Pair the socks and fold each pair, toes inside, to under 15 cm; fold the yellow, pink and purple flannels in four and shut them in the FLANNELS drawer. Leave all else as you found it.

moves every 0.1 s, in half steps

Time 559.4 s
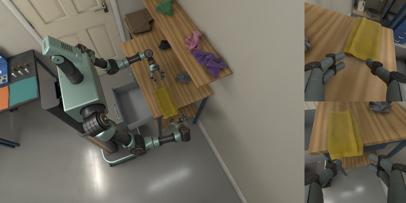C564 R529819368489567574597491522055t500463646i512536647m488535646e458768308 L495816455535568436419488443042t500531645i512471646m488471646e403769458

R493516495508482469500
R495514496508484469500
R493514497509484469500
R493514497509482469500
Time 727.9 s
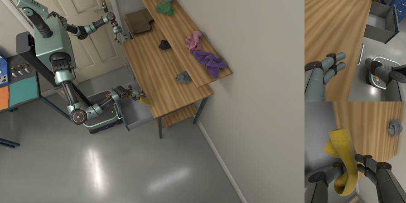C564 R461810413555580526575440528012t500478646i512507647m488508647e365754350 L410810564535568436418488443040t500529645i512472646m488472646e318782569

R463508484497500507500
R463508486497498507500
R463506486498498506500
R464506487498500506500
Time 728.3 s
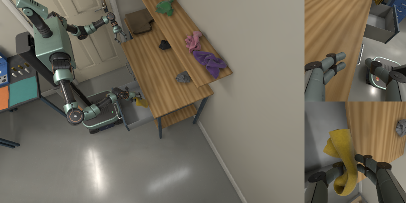C564 R453812410551583524578444529012t500478646i512507647m488508646e368739344 L410810564535568436418488443040t500529645i512472646m488472646e318782569

R469504486498502506500
R476502491498500506500
R485500499
hold
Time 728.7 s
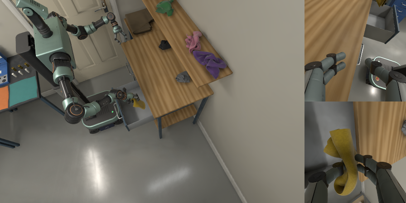C564 R449813408548585523579447530012t500478646i512507647m488508646e375723343 L410810564535568436418488443040t500529645i512472646m488472646e318782569

hold
hold
hold
hold
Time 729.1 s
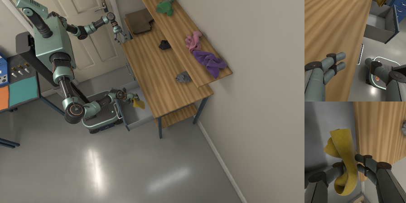C564 R448813408548585523579447530012t500478646i512507647m488508646e375723343 L410810564535568436418488443040t500529645i512472646m488472646e317782569

R496496500e511482504
hold
hold
hold
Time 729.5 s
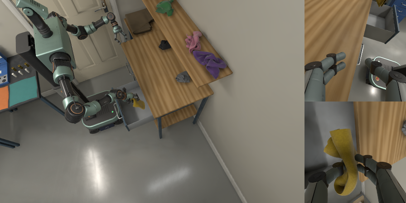C564 R448813408548585523579447530012t500478646i512507647m488508646e377721344 L410810564535568436418488443040t500529645i512472646m488472646e318782569

hold
hold
hold
hold
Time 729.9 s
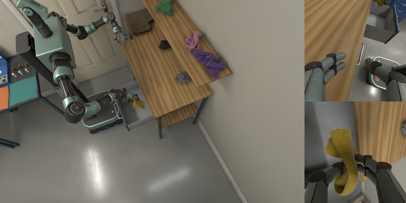C564 R448813408548585523579447530012t500478646i512507647m488508646e377721344 L410810564535568436418488443040t500529645i512472646m488472646e318782569

hold
hold
hold
hold
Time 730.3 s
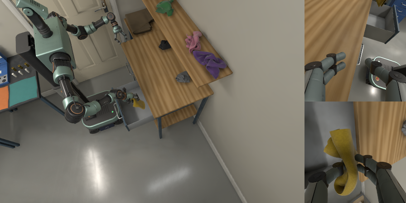C564 R448813408548585523579447530012t500478646i512507647m488508646e377721344 L410810564535568436418488443040t500529645i512472646m488472646e318782569

hold
R498510495501500496500
R500522496502500494500
R496530499503500493500
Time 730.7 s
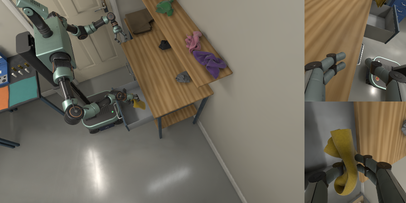C564 R449816408549584524578445529012t500478646i512507647m488508646e370731343 L410810564535568436418488443040t500529645i512472646m488472646e318782569

R496536500503500493500
R498542499503500493500
R501544503504500491500
R499544502504500491500
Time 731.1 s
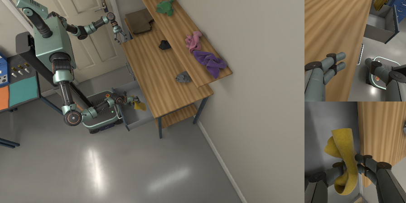C564 R449825408554580526575440528012t500478646i512507647m488508646e358752347 L410810564535568436418488443040t500529645i512472646m488472646e318782569

R497542501504500491500
R498544499504500491500
R500542500504500491500
R501540503504502491500
